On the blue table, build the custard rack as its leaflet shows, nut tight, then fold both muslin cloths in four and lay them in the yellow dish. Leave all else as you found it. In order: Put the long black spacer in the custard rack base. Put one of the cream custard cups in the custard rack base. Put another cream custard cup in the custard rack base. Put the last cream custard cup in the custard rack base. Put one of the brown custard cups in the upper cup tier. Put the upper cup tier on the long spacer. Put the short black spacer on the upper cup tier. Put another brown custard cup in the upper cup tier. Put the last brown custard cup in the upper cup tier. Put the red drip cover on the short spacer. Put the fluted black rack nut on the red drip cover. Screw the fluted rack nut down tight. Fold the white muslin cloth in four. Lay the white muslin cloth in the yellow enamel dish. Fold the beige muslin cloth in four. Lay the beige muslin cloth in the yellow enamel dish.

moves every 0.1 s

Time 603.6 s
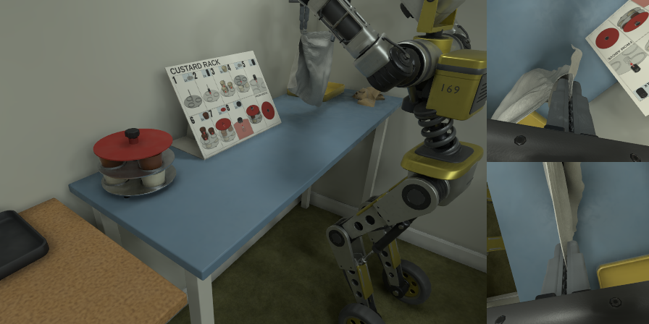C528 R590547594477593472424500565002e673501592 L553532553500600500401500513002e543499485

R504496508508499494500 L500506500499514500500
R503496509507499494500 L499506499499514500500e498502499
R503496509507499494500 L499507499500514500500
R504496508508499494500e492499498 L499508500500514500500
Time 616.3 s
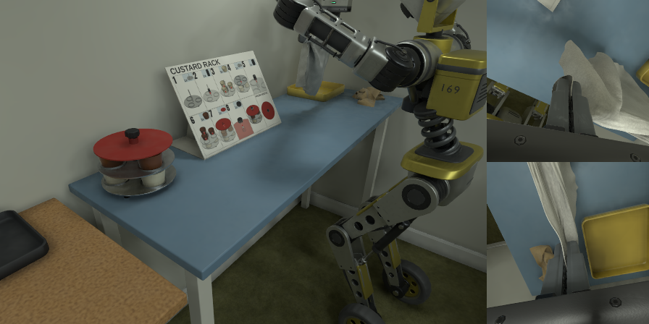C528 R593542604500600500422500563002e663496586 L554542554506599508528491596002e532513484

L499500500499481500500
L500500500499482500500
L500500499499482500500
L500500500499482500500
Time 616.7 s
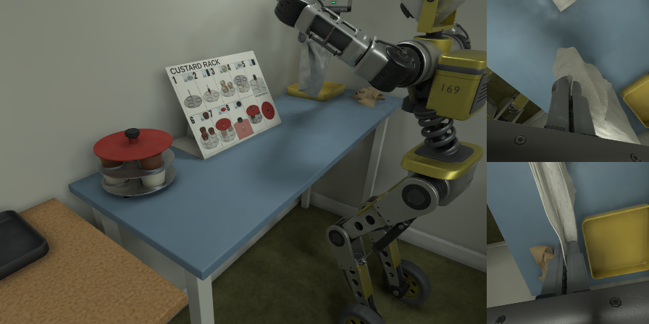C528 R593542604500600500422500563002e663496586 L553542554504600508500492600002e533511484

L500500500498482500500
L500500500498482500500
L499500500499482501500
L499500499499482500500e504493498
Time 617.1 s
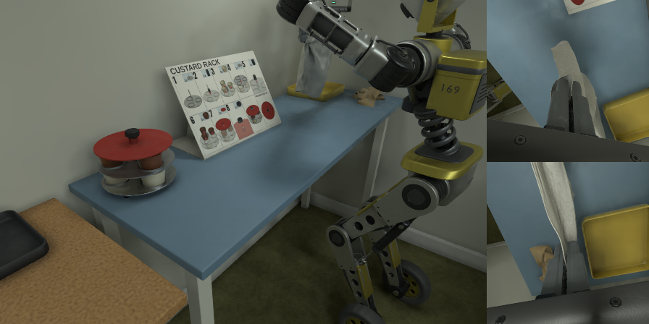C528 R593542604500600500422500563002e663496586 L553542554501600506473494596002e534509484

L500500499499482500500
L500499500499482500500
L500500500498482500500
L499500500498482500500
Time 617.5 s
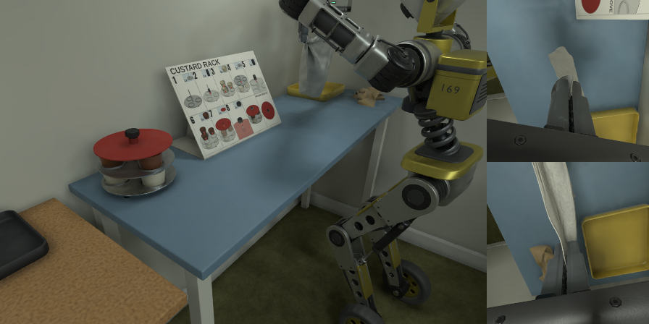C528 R593542604500600500422500563002e663496586 L553542554500600504448497585002e536507484

L500500500499482500500
L500500499499482500500
L500500499499482500500
L500500500498482500500
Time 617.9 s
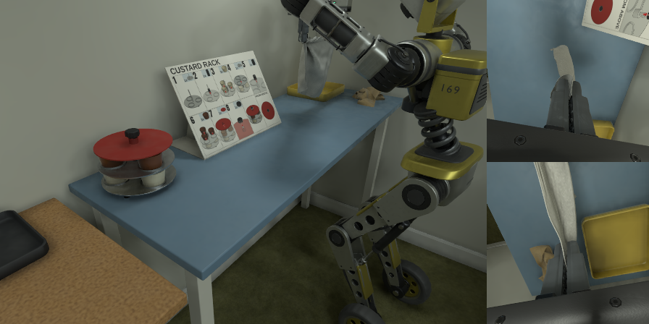C528 R593542603500600500422500563002e663496586 L553542554499600502429498570002e537506485

L500500500498482500500
L500500500499481501500
L500499499499481501500e505493499
L500500499499482500500
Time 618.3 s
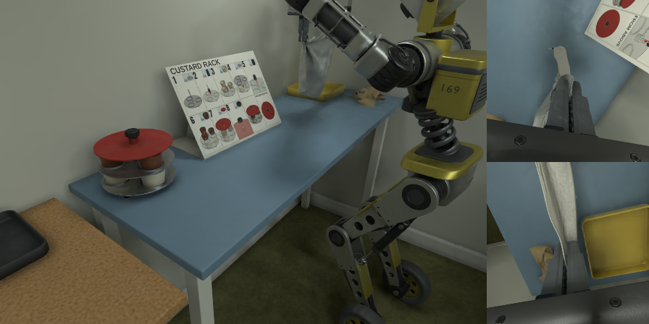C528 R593542603500600500422500563002e663496586 L553542553498600499410498544002e539504485

L500500500499482500500
L499500500499482500500
L500500500500482500500
L500500499500482500500
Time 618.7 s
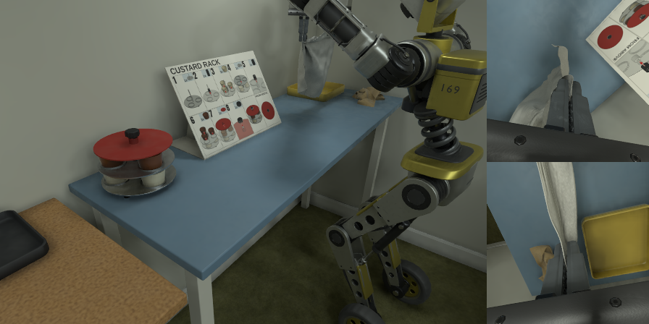C528 R593542603500600500422500563002e663496586 L553542553498600498402499518002e540502485

L500500499500482500500
L500500500500482501500
L500500500500482501500
L500500500501482500500e505494497
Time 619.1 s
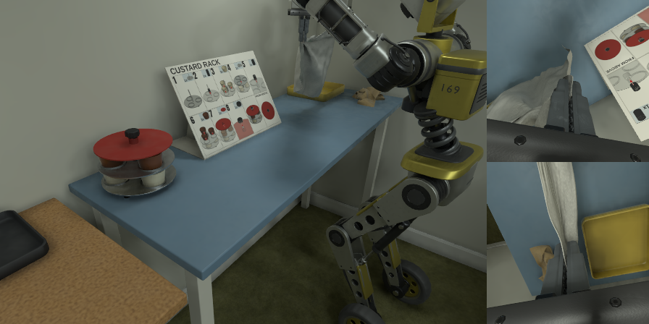C528 R593542604500600500422500563002e663496586 L553542553498600498401498490002e541501485

L500500500501482500500
L500500500500482501500
L500500500500482501500
L499500500500482500500
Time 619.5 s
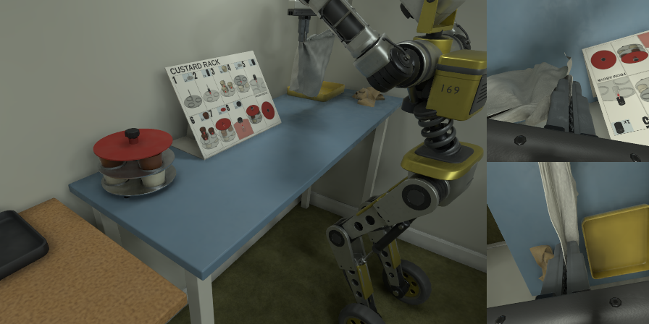C528 R593542604500600500422500563002e663496586 L553542553498600498407497463002e543499484

L499499500501482500500
L500500500501481500500
L500500499500481501500
L500500499500482501500
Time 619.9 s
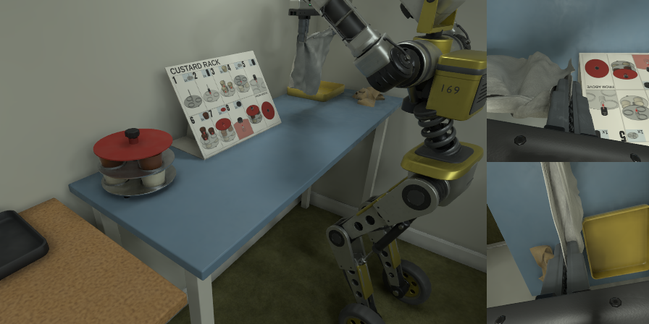C528 R593542603500600500422500563002e663496586 L553542553498600498421498438002e544497483

L499500499500482500500
L499500499500482500500
L499500500500482501500
L499500499500482501500
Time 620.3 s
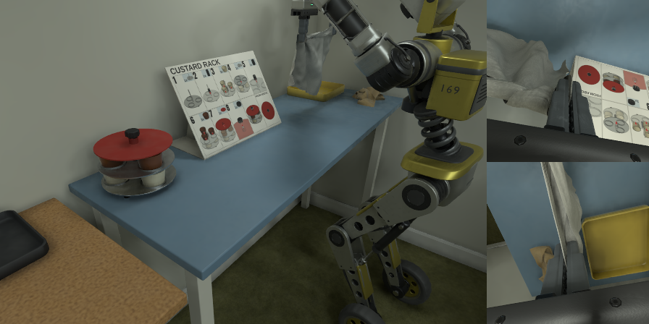C528 R593542603500600500422500563002e662496586 L553542553498600499441498419002e545496483

L499500499500481501500e506494499
L499500499499481501500
L499500499499481501500
L498501498500481501500
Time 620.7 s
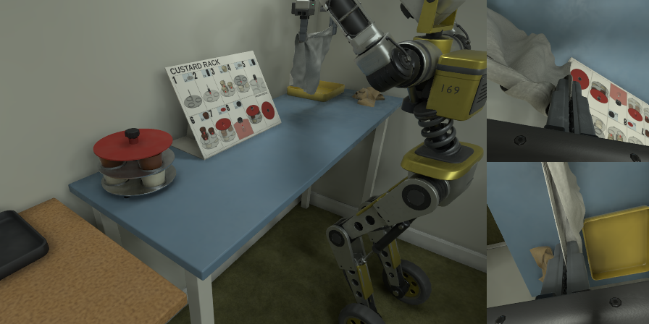C528 R593542603500600499422500563002e662496586 L553542554498600499466498406002e548494483

L498500498500482501500
L497500498499481501500
L497501498499481501500
L497501497500481501500
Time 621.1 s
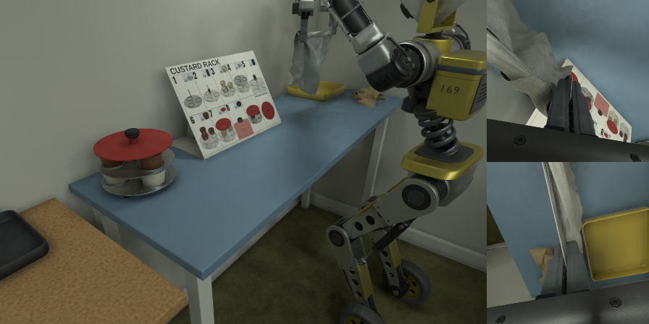C528 R593542603499600499422500563002e662496586 L554542554499600499492499400002e549493483

L497500497499482501500
L497500497499488501500
hold
hold
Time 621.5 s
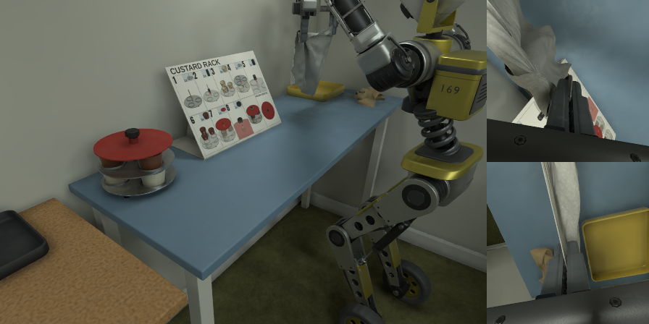C528 R593542602499600499422500562002e662496586 L554542554499600500505500400002e550492482

hold
L496501497498491501500
L496501497499484501500e499500500
L495500496499481501500e498500499
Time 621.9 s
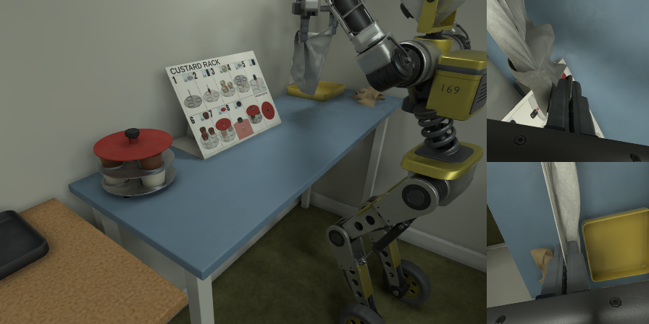C528 R592541602499600499422500562002e662496586 L554542554499600500520500402002e550492482

L495501496499480501500
L495501496498480502500
L495501495498480502500e500500499
L494501495498480502500e496503499
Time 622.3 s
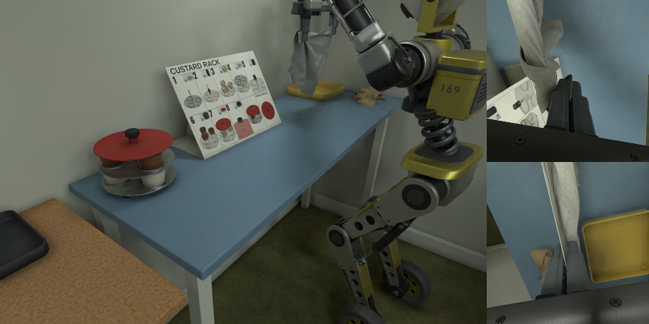C528 R592541602499600498422500562002e662496586 L554542554500600500546500411002e551491482

L493501495498480502500
L493501495498480502500
L494501494498479502500
L493501494498479502500
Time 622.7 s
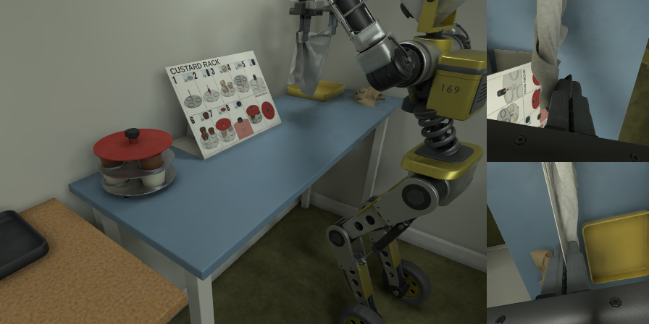C528 R592541601498600498422500562002e662496586 L554542554500600500568500427002e551491482

L492501494498479502500
L492501493497479502500
L492502493497479502500
L491502493497479503500
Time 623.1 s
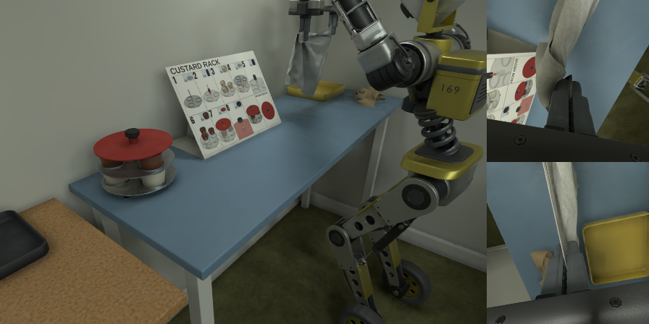C528 R591541601498600498421500562002e662496586 L555542555501600501586500448002e553489482

L491501492497479503500
L491501492497480503500
L491502492497483502500
L491502492497486502500
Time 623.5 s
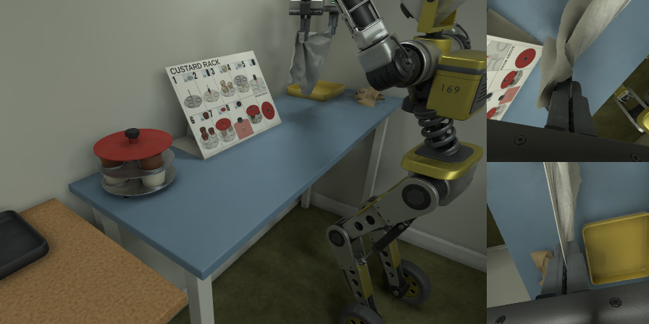C528 R591541601498600498421500562002e662496586 L555542555501600501595500469002e555488482

L490502492497489503500
hold
hold
hold
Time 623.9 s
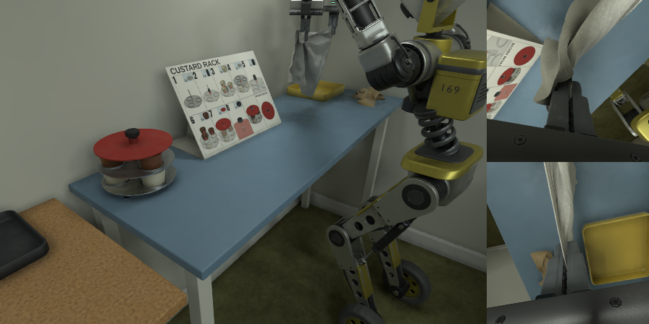C528 R591541601498600498421500562002e662496586 L555542555500600501596500474002e556487482

hold
hold
hold
hold
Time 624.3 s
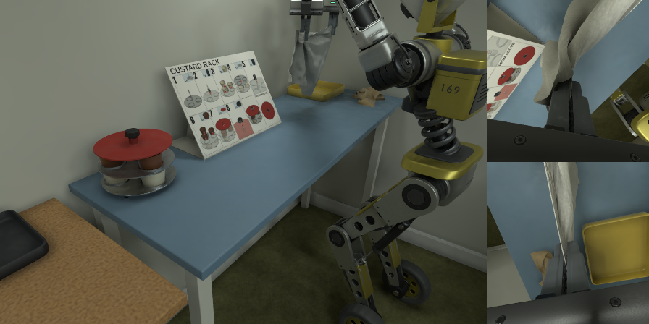C528 R591541601498600498421500562002e662496585 L555542555500600501596500474002e556487482

hold
hold
hold
hold
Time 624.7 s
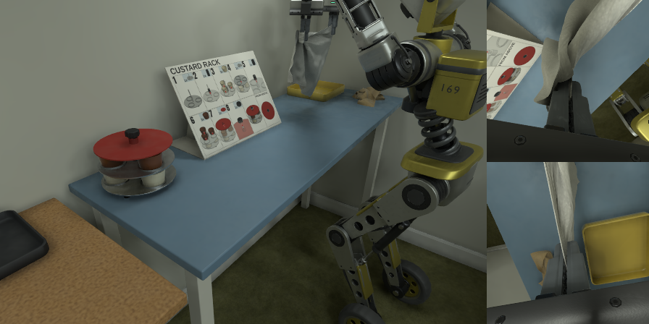C528 R591541601498600498421500562002e662496585 L555542555500600501596500474002e556487482

hold
hold
hold
hold
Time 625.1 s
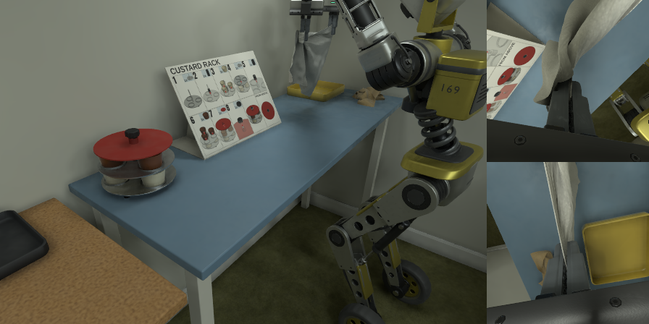C528 R591541601498600498421500562002e662496585 L555542555500600501596500474002e556487482

hold
hold
hold
hold
hold
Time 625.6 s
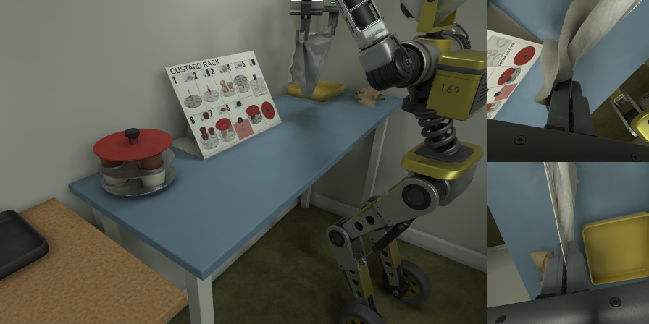C528 R591541601498600498421500562002e662496585 L555542555500600501596500474002e556487482

R509501512 L491502492496503502500
R510501512 L491502493496510502500
R510501512503502497500 L491502494496513502500
R509500512 L492502494497514502500
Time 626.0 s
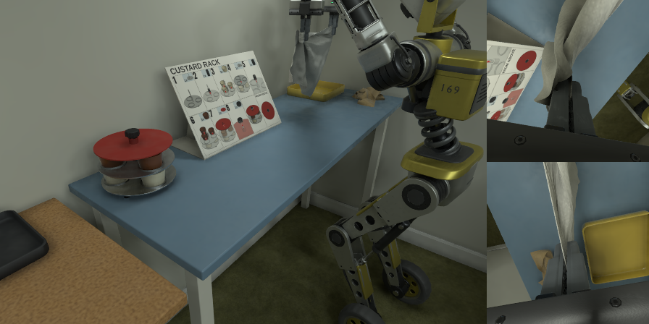C528 R592542601499600499422500562002e662496586 L555542555501600500591500459002e554488483

R509500512 L492502494497514502500
L493502495497515502500
R509501511 L493502495497515502500
L493502495497515502500
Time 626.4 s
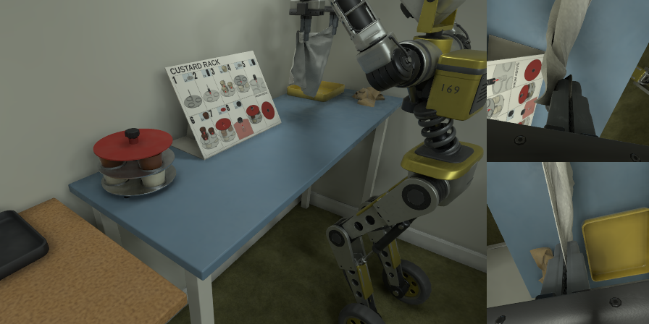C528 R593542602499600499422500562002e663496586 L555542555501600500578500438002e552490483

R508500510502502498500 L494502495497515502500
R508500510 L494502496497515502500
R508500509502501498500 L494502496497515502500
R507500509502501498500 L494501496497516502500
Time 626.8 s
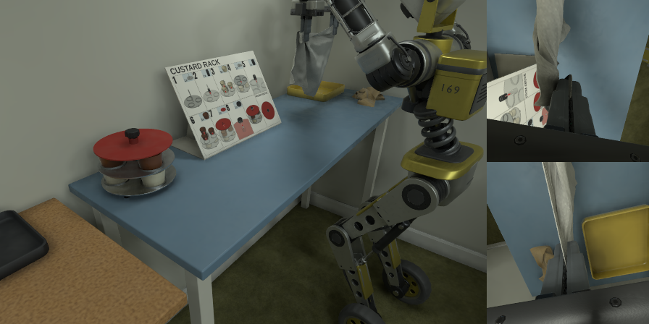C528 R594542603500600500422500563002e663496586 L556542556500600499561499420002e551492484

R507500508 L495501496498516501500
L495502496498516501500e498502500
R506499507502501498500 L495502496497516502500
L495502497498516502500
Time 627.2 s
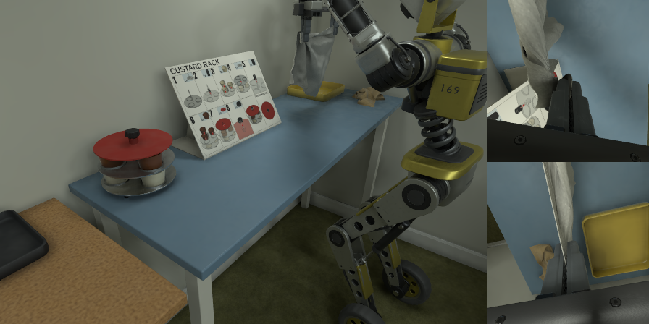C528 R594542604501600501422500563002e663496586 L556542556499600498539499408002e550493485

R505499506 L495502497499517501500
L495501496500517501500
L496501497500517501500
R505499505 L496502497500518501500
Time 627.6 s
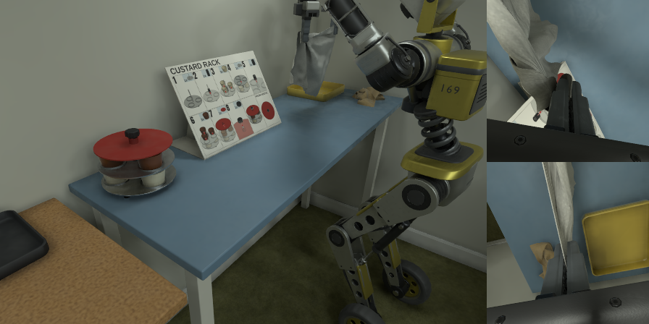C528 R595542604501600501423500563002e663496586 L555543556499600500513500401002e548495485

R504499505 L496502498501518501500
L496501498501518501500
R503499504 L497501497501518501500
R503499503 L497501498501519501500
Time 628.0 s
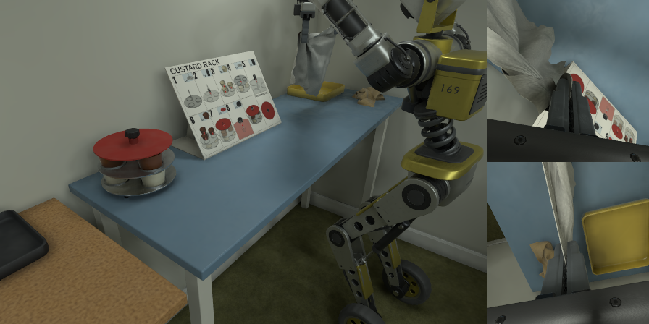C528 R595541605502600501423501563002e663496586 L555543556499600503486503401002e545496483

L497501498501518500500
R502498503 L497501498501518500500
L498501498501519501500
R502499502 L498502498501519501500
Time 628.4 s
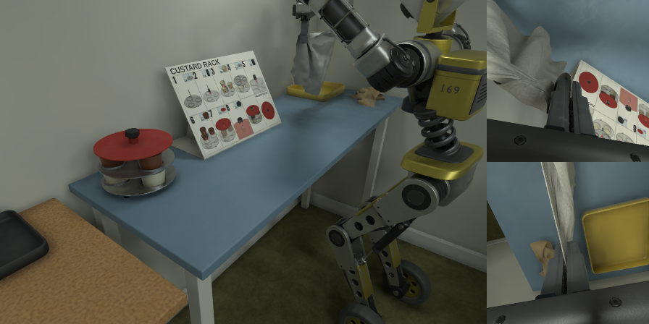C528 R595541605502600501423501564002e663496586 L555543556500600506460505409002e542499482

R502499501 L498502499501519500500e496503497
L498501499501519500500
R501498501 L499500498501518501500
L500501499502518500500
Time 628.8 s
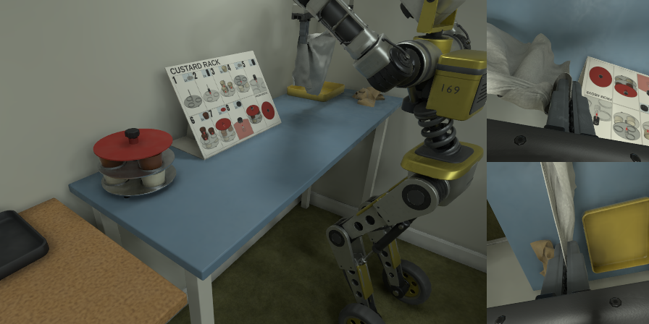C528 R596540605502600502423501564002e664496586 L554544556502600508437507423002e540500481

L500501499502519500500
R501499501 L499501499502520500500
R501498500 L499501499501519500500
L500501499501519500500
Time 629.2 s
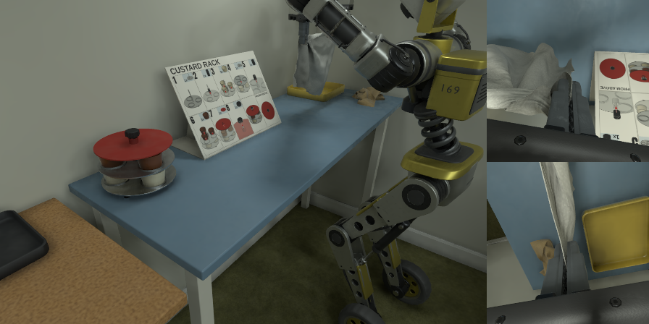C528 R596540605502600502423501564002e664496586 L554544555505599509418509444002e538503481

R500499500 L500501500502518500500
L500501500502518500500
R500499499 L500501500502518500500
R500499499 L501501500503517500500
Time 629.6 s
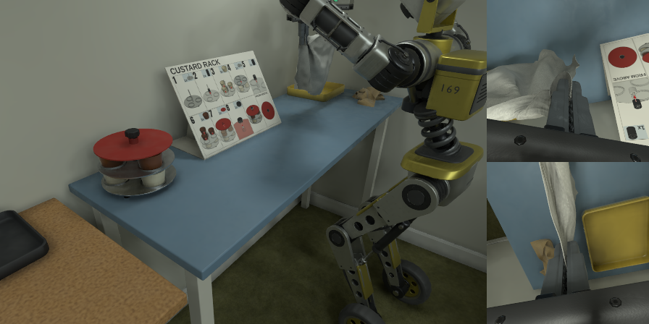C528 R596540605502600502423501564002e664496585 L554545555507599511406510469002e535506480

R500497498 L502504500506514500500
R500495497501500499500 L502506500510511499500
R499494496 L502507500512509498500
R499494496 L503508501512509498500
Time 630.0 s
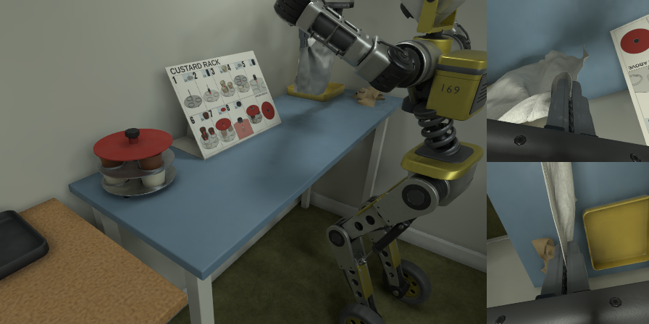C528 R596538604503600503423501564002e663495584 L555547555511597522402514488002e531510475

R499495497501500500500 L504508502512509499500e491510482
R499495497501500499500 L504507502513509499500
R499494496 L504507501513509499500
R499494496 L503508501512509499500
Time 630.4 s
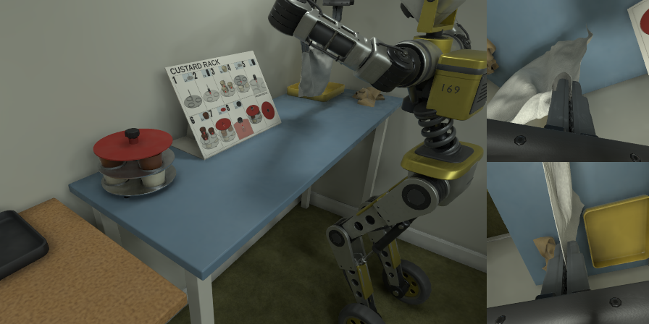C528 R595535602504600504423501564002e662494583 L557550556517591538401516505002e527516467

R500495496501500500500 L503507501512509499500
R500494496501500499500 L504507501512508498500
R499494496501500499500 L504507500512508498500
R498495496 L503507500512509499500
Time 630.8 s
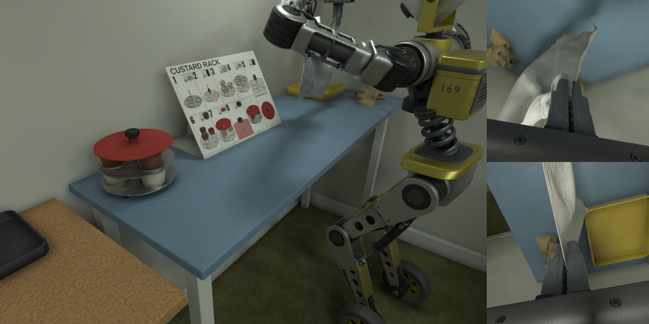C528 R595533600505600505423501564002e661493582 L559554556525582552403516521002e524523460

R499495496501500500500 L504507501512509499500
R499495496501500499500 L505507501512509499500
R499495496 L505506502512509499500
R499495496501500499500 L504506502512509499500
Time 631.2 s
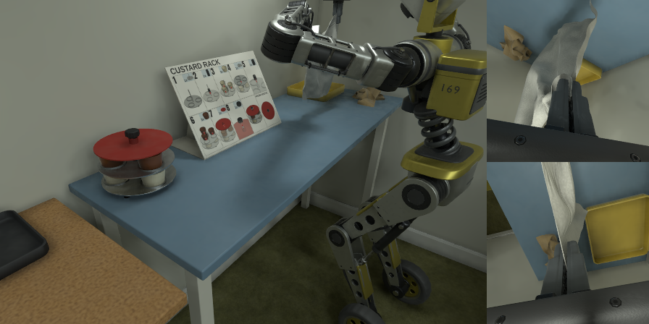C528 R595530599506600506423501564002e660492580 L560557557534571562408512536002e522530455

R499495496 L505505502512509499500
R499495495501500499500e497496493 L506505502512508498500
R499494495502500498500 L507506503512506497500
R498493494504500497500 L507507504511503496500
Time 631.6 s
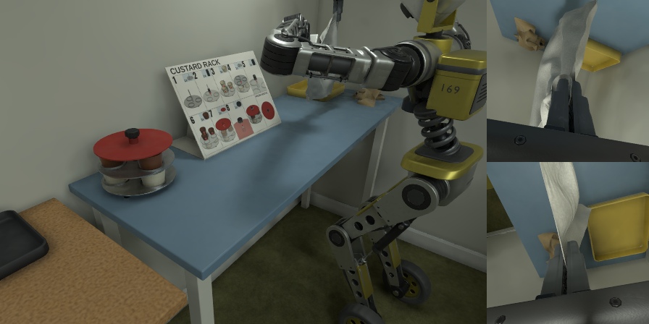C528 R594528596508599508423501564002e658490577 L563559558543558569413507548002e521538451

R498493493505500496500 L507507505510501496500
R498492493505500496500 L508506506511500496500
R498492493505500496500 L508506506511500496500
R498493493504500496500 L508506506510501495500
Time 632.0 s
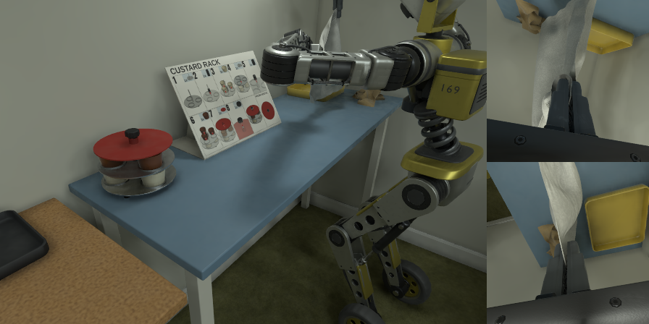C528 R593525593514598516423500564002e655489573 L567562560547543577414505550002e521543449

R498494493504500497500 L509505507510501495500
R498494493505500497500 L509505508511501496500
R498493493505500496500 L510505507511501496500
R498493493505500496500 L509505507511501496500
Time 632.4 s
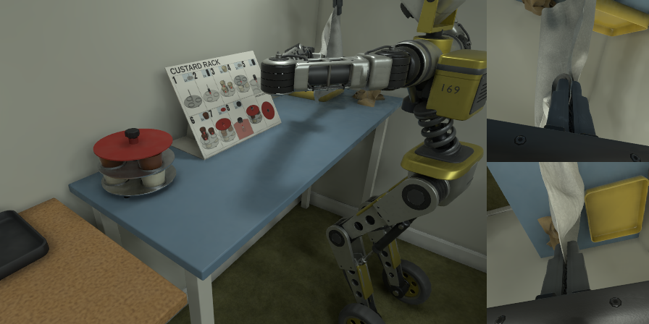C528 R592522590519596523423500564002e651488568 L571564564551526582415502552002e520550450

R497494493505500496500 L509505507511501496500
R498494493504500496500 L508504506510501496500
R499496496 L504503504506501497500
L501501501
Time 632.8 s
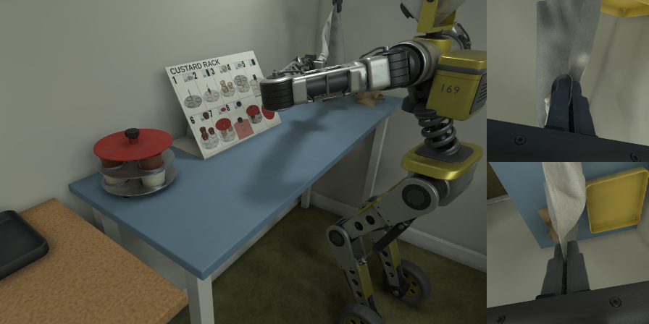C528 R591519587524593528423501564002e647487565 L573566566553512584415500553002e521561452

R500500500 L501500500500500500500
hold
hold
hold
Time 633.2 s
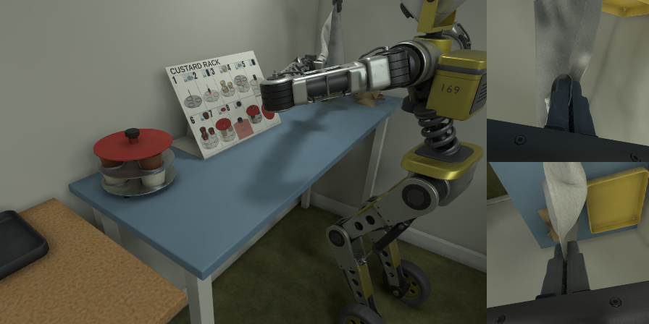C528 R591519587524593528423501564002e647487565 L574566566552512584415500553002e521561451

hold
hold
hold
hold
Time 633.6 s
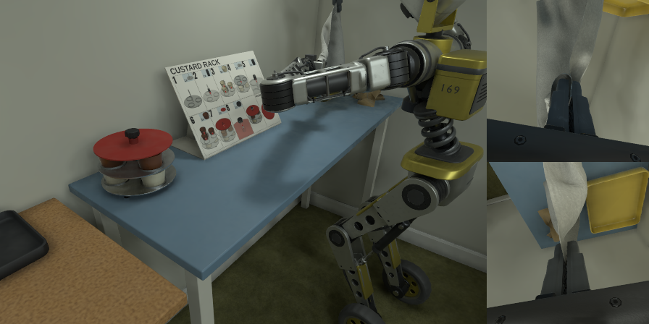C528 R591519587524593528423501564002e647487565 L574566566553512584415500553002e521561451

hold
L500500500500500500510
L500500500500500500508
hold
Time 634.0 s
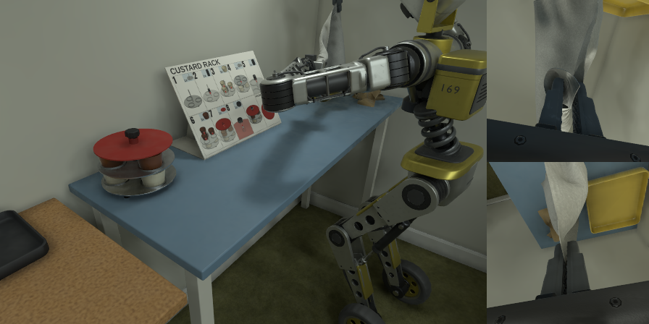C528 R591519587524593528423501564002e647487565 L574566566552512584415500553009e521561451

hold
L499499497
L494498489
L489498482
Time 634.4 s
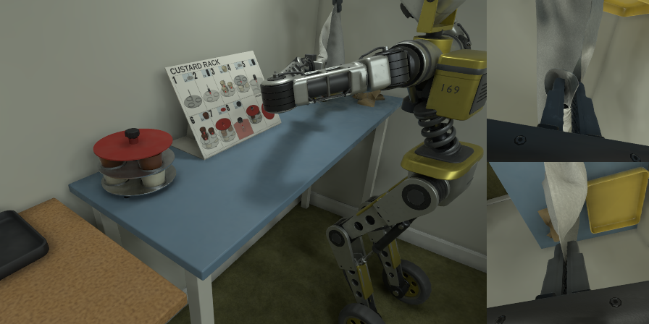C528 R591519588524593527423501564002e647487565 L572566564553512584415500553010e522561449

L486497478500500500503
L488497481
L494498490500500500497
hold
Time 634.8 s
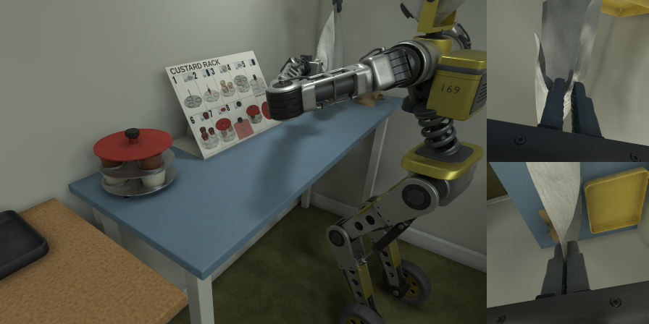C528 R591519587524593528423501564002e647487565 L568565556552512584415500553009e524562440

L500500500500500500503
hold
hold
hold
